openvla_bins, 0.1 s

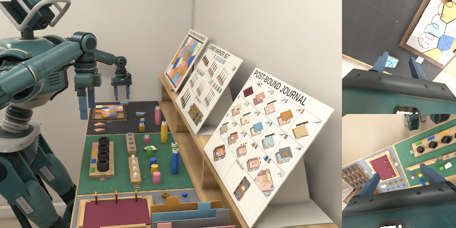R -261 -14 1177, -1 95 31, -1 -31 95, 110. L -283 -95 2181, 3 98 19, -91 11 -40, 57. Base. Camera 652, 2 -95 -31

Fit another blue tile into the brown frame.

128 128 128 128 128 128 255 130 126 136 135 139 134 133 128 128 128
